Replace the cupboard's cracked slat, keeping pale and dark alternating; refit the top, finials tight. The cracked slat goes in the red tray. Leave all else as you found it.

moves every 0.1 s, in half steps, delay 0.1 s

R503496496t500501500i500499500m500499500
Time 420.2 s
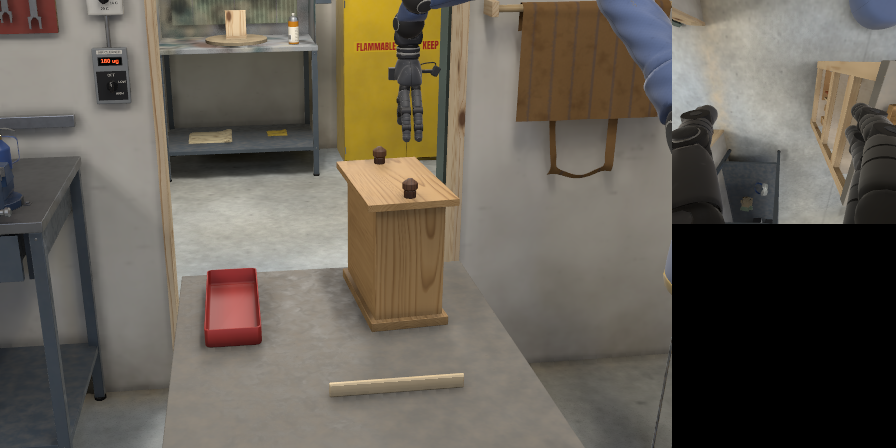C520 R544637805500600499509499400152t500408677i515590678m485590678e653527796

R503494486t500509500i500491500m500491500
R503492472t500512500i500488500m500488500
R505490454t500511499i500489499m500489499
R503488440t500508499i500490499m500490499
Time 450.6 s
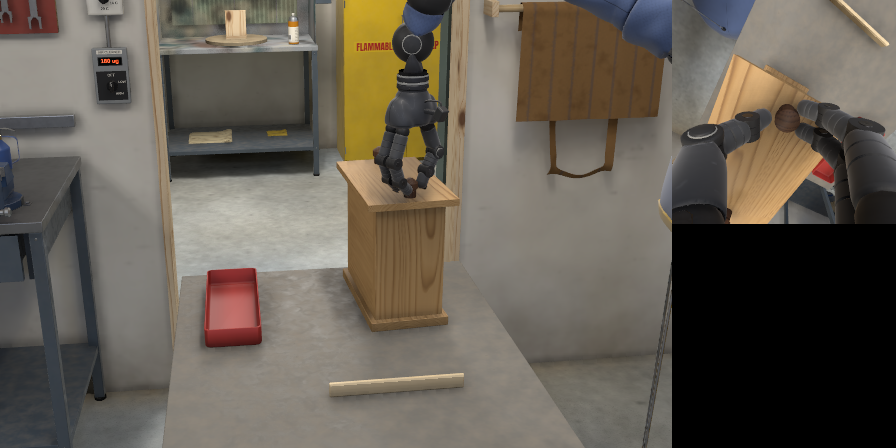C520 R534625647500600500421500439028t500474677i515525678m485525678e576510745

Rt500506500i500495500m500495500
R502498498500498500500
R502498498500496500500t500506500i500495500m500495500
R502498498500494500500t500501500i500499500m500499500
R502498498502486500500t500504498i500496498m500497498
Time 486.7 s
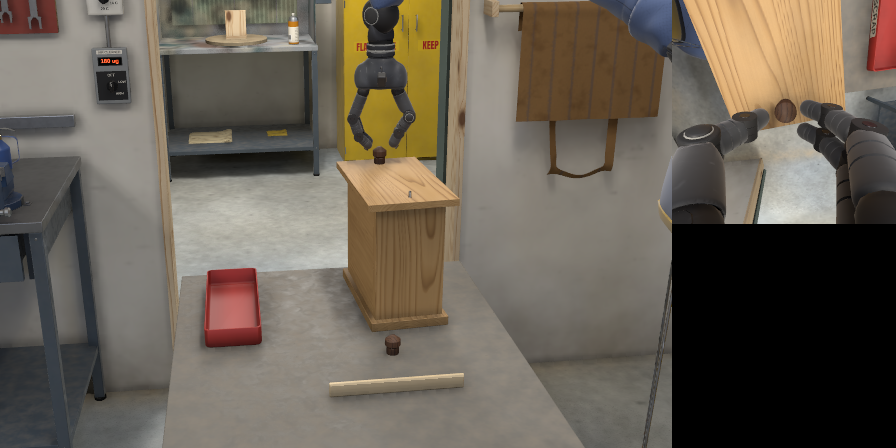C520 R521619707500600500400500507034t500471676i515528678m485528678e605511776

R503520496500530500500
R502516498500522500500
R502510498500514500500
R503502496500508500500
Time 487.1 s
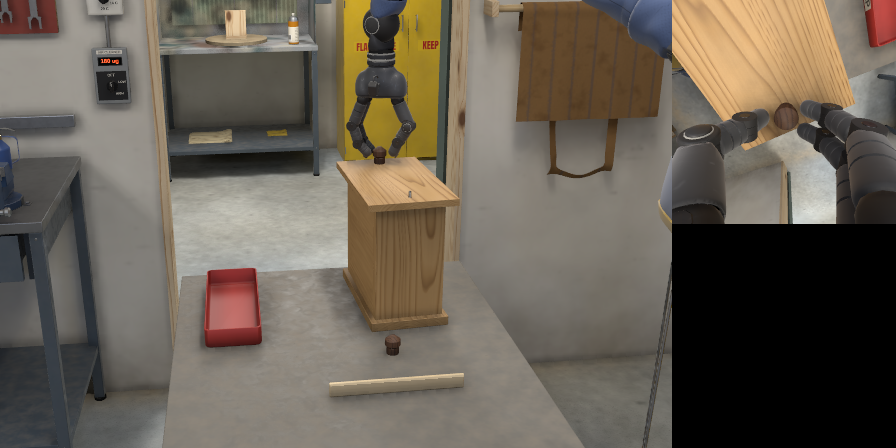C520 R521624707500600500405500532034t500471676i515528678m485528678e603515777

R503498496
hold
hold
R502496498500498500500t500504500i500495500m500495500
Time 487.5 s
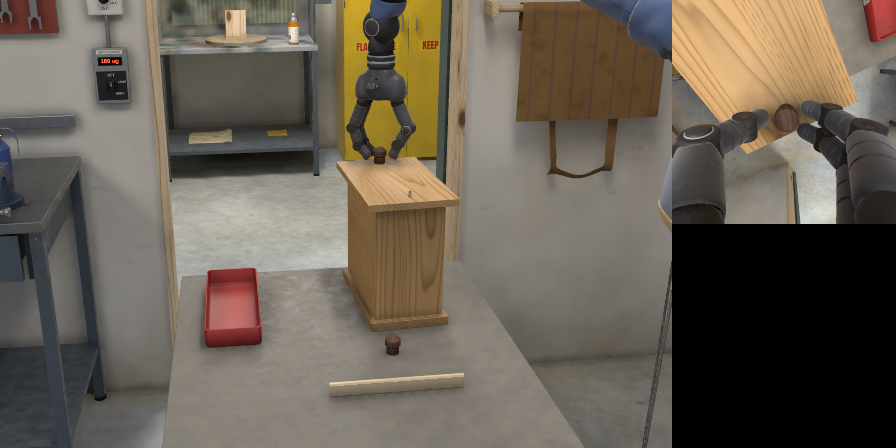C520 R522625706500600500407500536034t500471676i515528678m485528678e603516777

hold
R503496496502496500500t500504500i500495500m500495500
R503498496502494500500t500504500i500495500m500495500
R503498496500492500500t500504500i500495500m500495500e500498500
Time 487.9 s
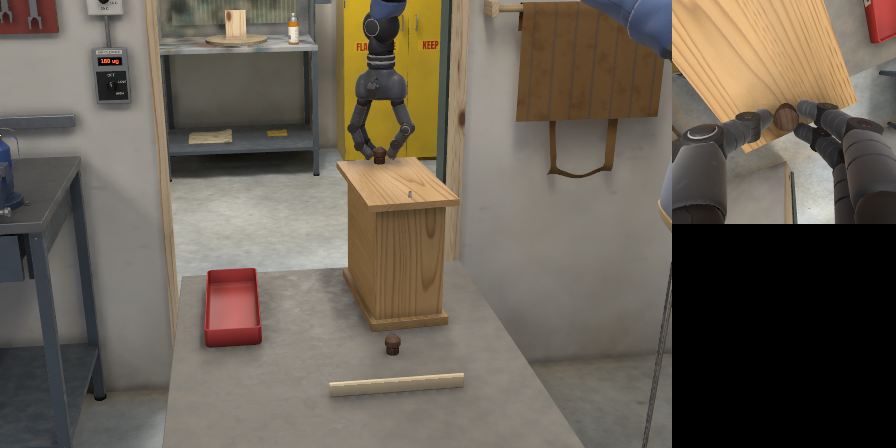C520 R522624707500600500406500533025t500475676i515523678m485523678e603516777

R502496498500486500500t500504500i500499500m500495500e502498500
R502496498500470502500t500501500i500499500m500499500
R502498498500452502500t500509497i500492497m500494497e502498500
R502496498500432500500t500517493i500485495m500487495
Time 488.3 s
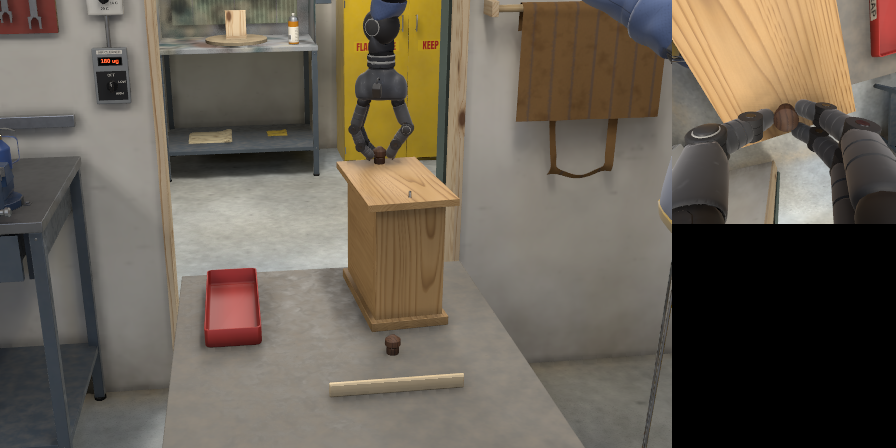C520 R521624707500600500402500521021t500477677i515522679m485520679e603515776

R502496498500414500500t500523490i500481493m500482493e499490494
R502496498500408502500i500481493
R502496498500406502500t500522490i500480492e503488496
R502496498500406502500
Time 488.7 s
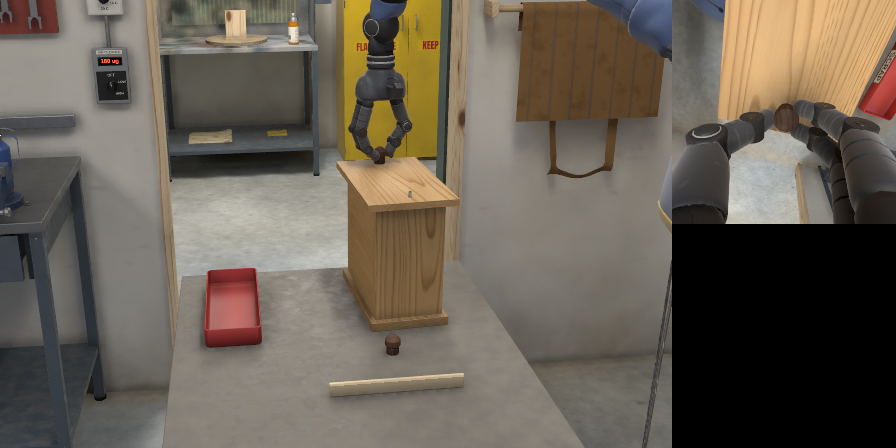C520 R521625707500600500412500453017t500479676i515520678m485518678e604512775

R503494496500406502500m500483493e499488494
R503494496500404502500
R503494496500406502500e500484490
R503494496500406502500
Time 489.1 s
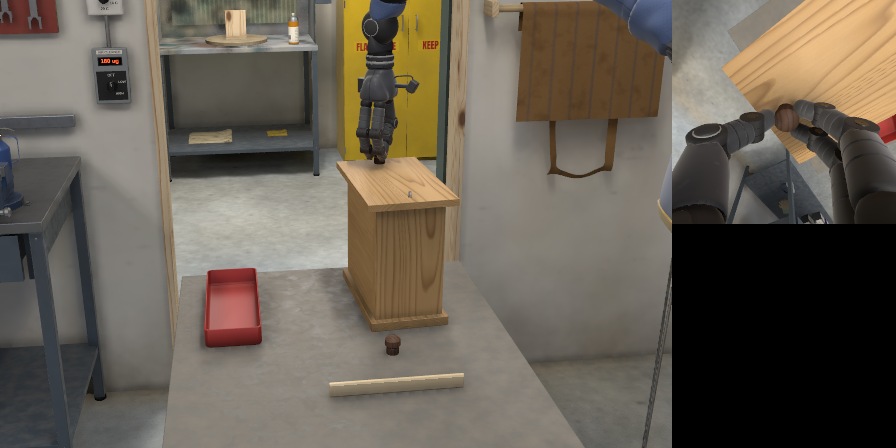C520 R521625707500600500457500410017t500480676i515520678m485519678e604509774

R503494496500406502500
R503494496500404502500e498486489
R503494496500406502500
R503494496500408502500e498484489
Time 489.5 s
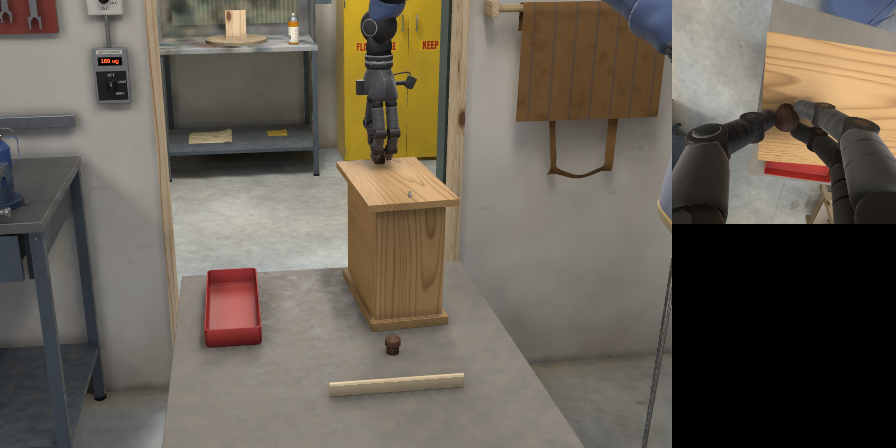C520 R520625707500600500536500407017t500479676i515520678m485518678e604505772

R503494496500406502500
R503494496500404502500e500484488
R505494497500406502500
R505494497500406502500e500484488
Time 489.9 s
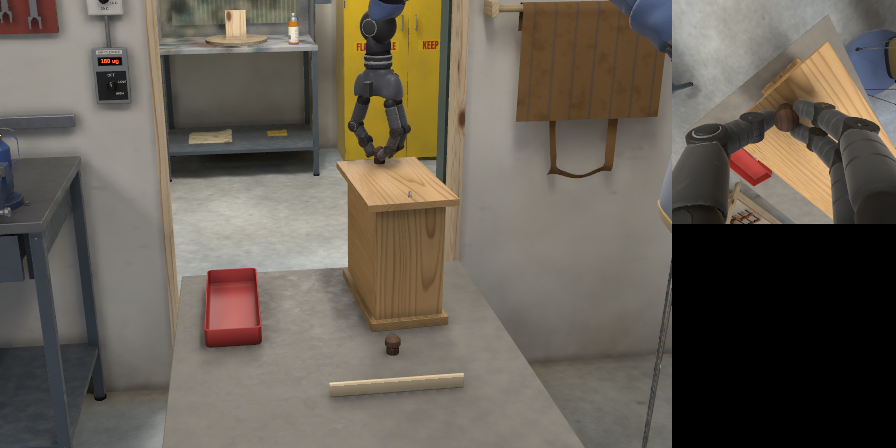C520 R520625707500600500589500454017t500479676i515520678m485518677e604500769

R503494496500406502500
R503494496500406502500e498482487
R505494497500406502500
R503494496500406502500e501482486
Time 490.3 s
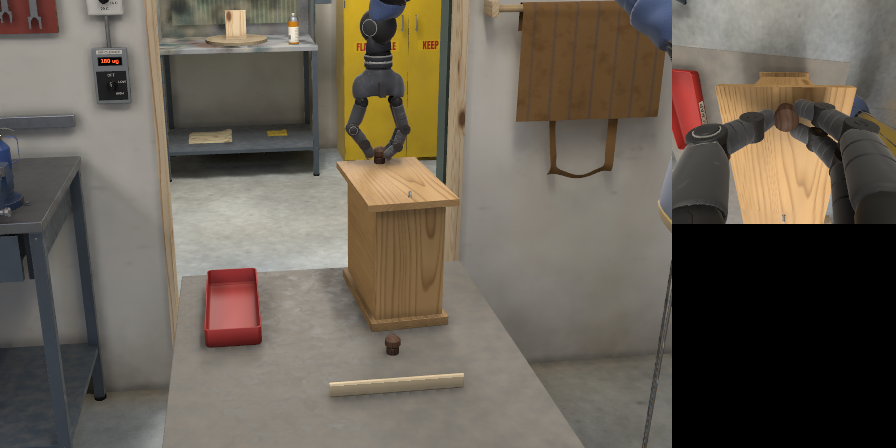C520 R520625706500600500599500516017t500479676i515520678m485518677e605496766

R502494498500406502500
R502494498499406504500e503480486
R502494498499406504500
R502494498500408502500
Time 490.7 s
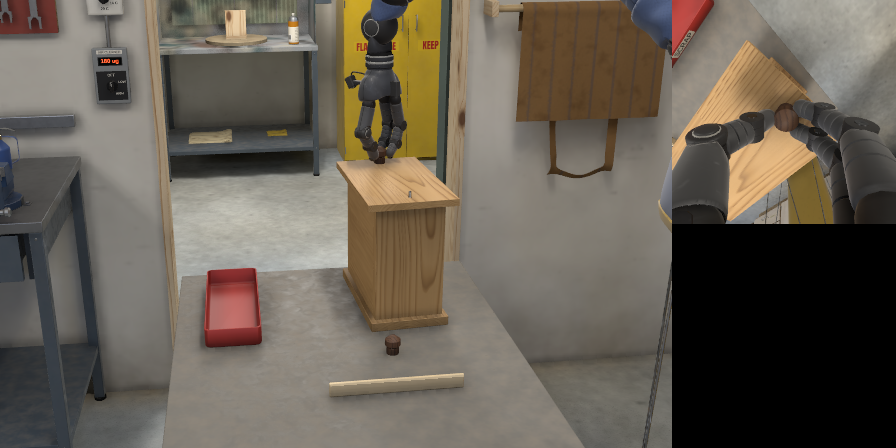C520 R521625706500600500556500583017t500479676i515520678m485518677e605491762

R502494498500406502500
R502494498498404502500e500498498
R502494498500406502500e499504504
R502494498500408502500e499506504
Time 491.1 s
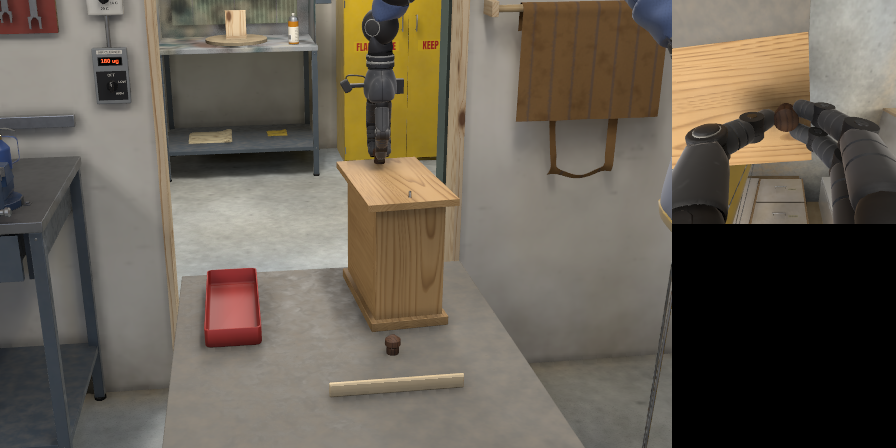C520 R521625706500600500487500599017t500479676i515520678m485518677e605487759

R503494496500406502500e499506504
R503494496500418502500
R501494496500454500500e497506504
R501494496500486500500
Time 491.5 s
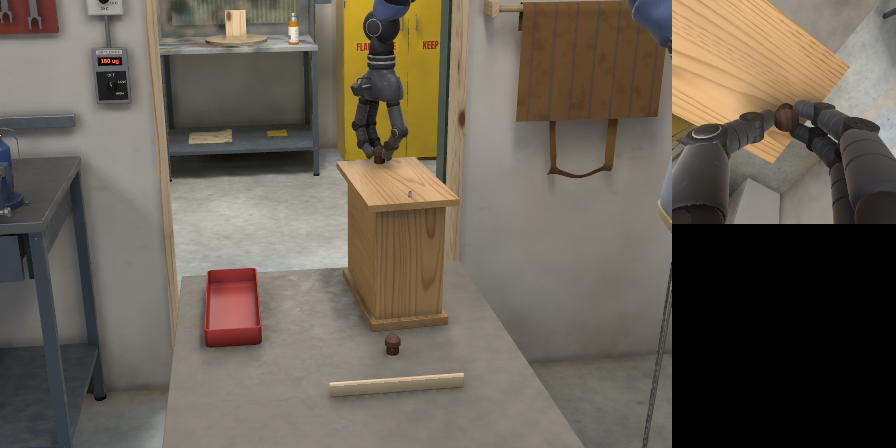C520 R522625707500600501431499572017t500479676i515520678m485518677e606487759

hold
hold
R501494496498502500500t500515494i500488496m500489496
R501494496498504500500t500504499i500497499m500497499e497520516
R501494496500506500500t500499500i500501500m500501500e494528519
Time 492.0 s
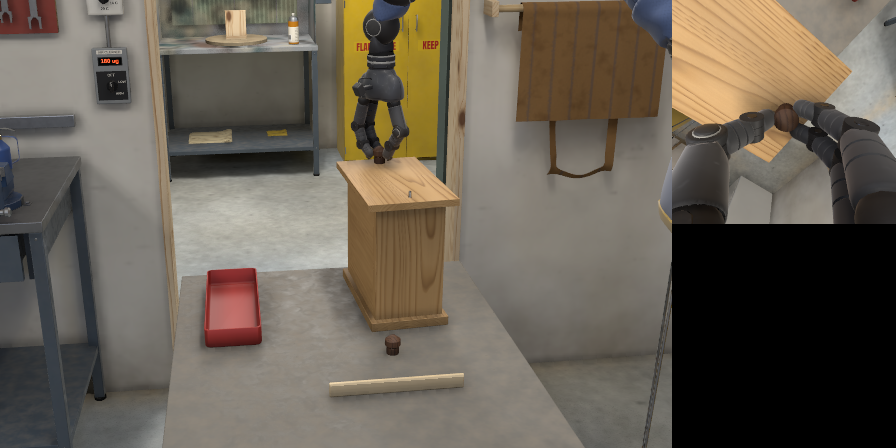C520 R522625707500600500429500570017t500479676i515520678m485518677e606488760

R501496496500508500500t500498500i500502500m500502500e494528519
R501496496500514500500t500497500i500503500m500503500e493536525
R501496496500528500500e492552533
R503498496500556498500e491556535
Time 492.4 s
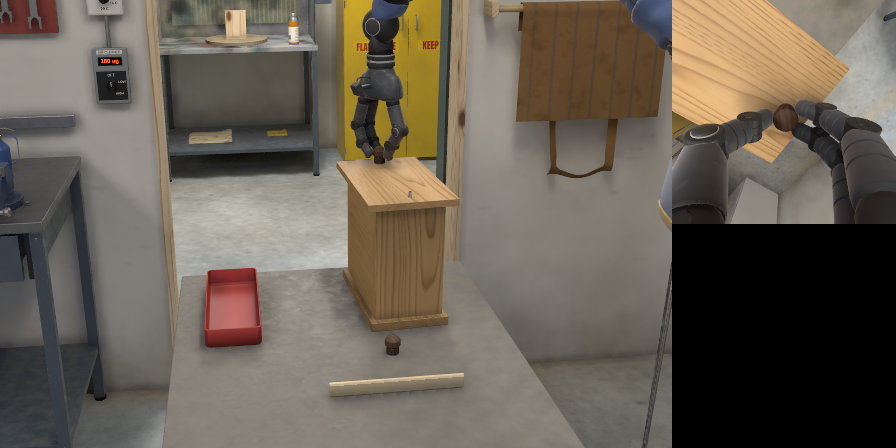C520 R521624706500600500434500575023t500476676i515522678m485521678e605493764

R502500498500584498500t500500499
R500498498500596498500
R501496496500598498500i500501500m500502500e494522509
R501496496502598498500t500499500
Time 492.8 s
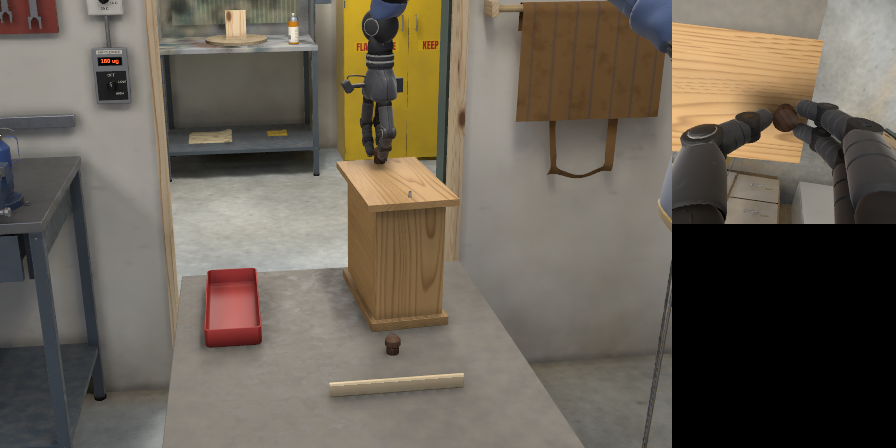C520 R521624706500600500484500599025t500475676i515524678m485522678e604502770

R500496498502598498500t500499501
R500498498500596498500m500501500e496524511
R502500500500594498500
R502496498500594498500m500501500e498520510
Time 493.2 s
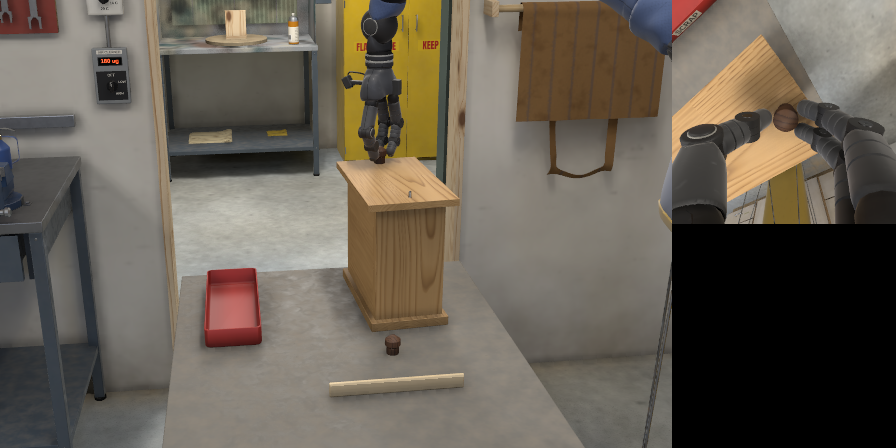C520 R521624706500600500555500583028t500474676i515525678m485524678e604506772

R502496498500592498500
R502498498502592498500e497518507
R502498498502592498500
R502496498502592500500
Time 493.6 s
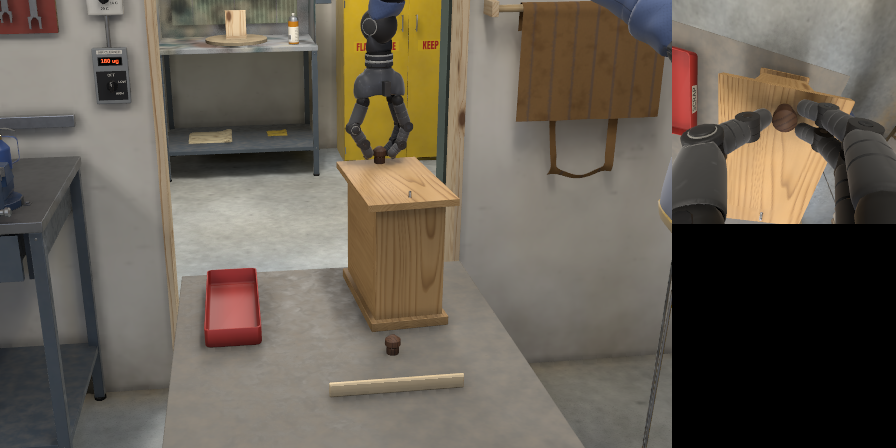C520 R521624707500600500597500526028t500474677i515525678m485525678e603510774

R502496500500594500500e500518510
R502498498500592498500
R502496498500592498500
R504498499500594498500e499518508
